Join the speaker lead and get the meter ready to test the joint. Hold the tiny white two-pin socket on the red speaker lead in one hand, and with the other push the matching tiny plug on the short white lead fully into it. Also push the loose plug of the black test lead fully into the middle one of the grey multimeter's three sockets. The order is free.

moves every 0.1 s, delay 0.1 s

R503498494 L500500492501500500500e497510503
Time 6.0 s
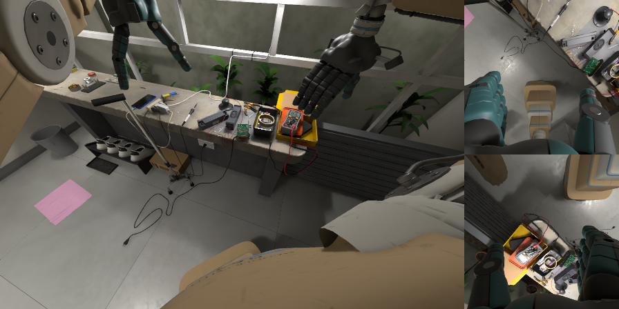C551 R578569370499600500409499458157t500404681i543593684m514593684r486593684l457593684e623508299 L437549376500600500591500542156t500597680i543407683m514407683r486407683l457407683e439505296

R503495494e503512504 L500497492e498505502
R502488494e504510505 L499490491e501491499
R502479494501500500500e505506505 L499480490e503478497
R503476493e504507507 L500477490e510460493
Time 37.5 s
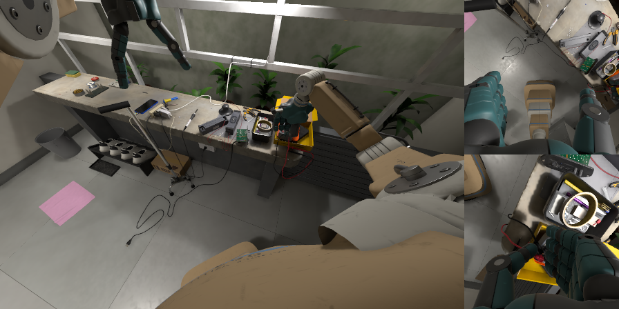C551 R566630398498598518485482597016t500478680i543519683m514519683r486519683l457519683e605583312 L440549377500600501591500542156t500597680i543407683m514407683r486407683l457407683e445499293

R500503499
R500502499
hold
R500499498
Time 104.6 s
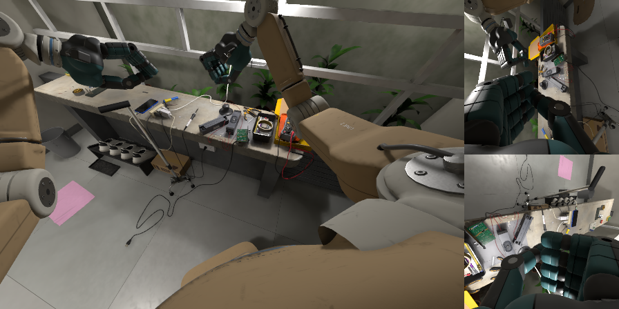C551 R482574413448582525427442536000t500500680i543509645m514509645r486509645l457509645e554571340 L426560376573554543479577440000t500480674i543471678m514471678r486471678l457471678e394569279

Lt500516506m500515480r500515480
Lt500507501i500507493l500507493
L500499498t500506502i500505494m500501495r500501495l500505494
R499501498 L500502498t500505503i500504495m500501496r500501496l500504495
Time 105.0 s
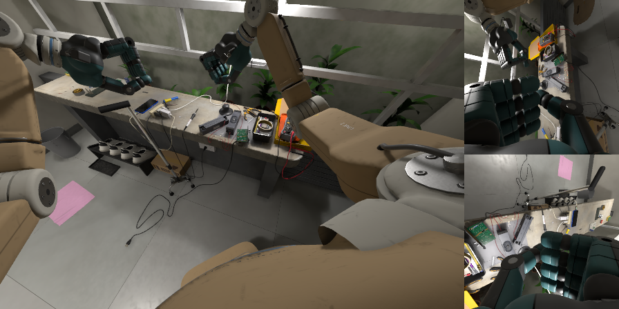C551 R482574413448582525427442536000t500500680i543509645m514509645r486509645l457509645e554571340 L426560376573554543479577440000t500498676i543487650m514487650r486487650l457487650e394569279

R499506498e494506502 L500506498t500503503m500501497r500501497e501503504
R500511499e494512502 L499511498t500500501m500501499r500501499e501510504
R500516499e495517503 L499516499t500499501e500515504
R500519499e495519503 L500519499t500499501e500518504
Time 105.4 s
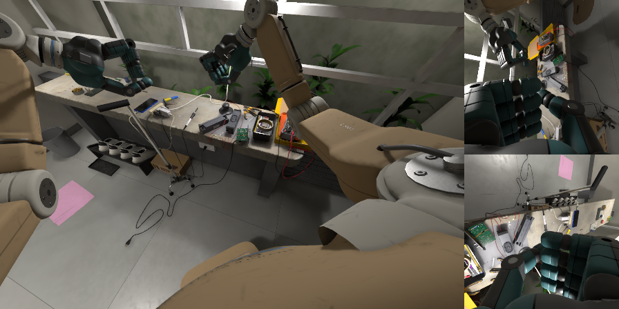C551 R482576413448582525426443536000t500500680i543509645m514509645r486509645l457509645e553573341 L426562376572554543479577440000t500502679i543489646m514489646r486489646l457489646e394570279

R500523498e496523502 L500523498e501521503
R500524498500500500500e496523501 L500524497t500499501e501522503
R500521498e495521502 L500521498e500520503
R500519498e495520503 L499519498m500501500r500501500e500518504
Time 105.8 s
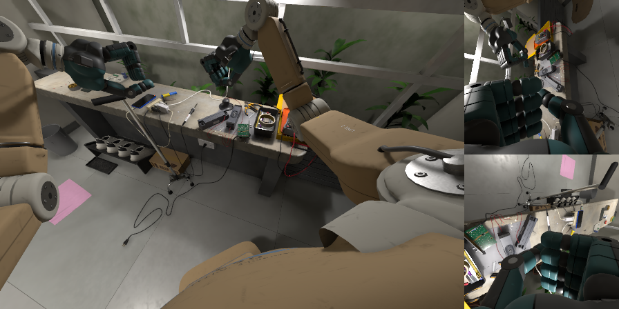C551 R483575411448582525426443535000t500500680i543509645m514509645r486509645l457509645e555571340 L427561374572554544479577440000t500501680i543490645m514490645r486490645l457490645e395570277

R500517498e495519504 L499517498e500517505
R499518498e495520504 L500518498t500499500e500518505
R499519498e495520503 L500519498e500519505
R500519498e495520503 L500519498e500519505
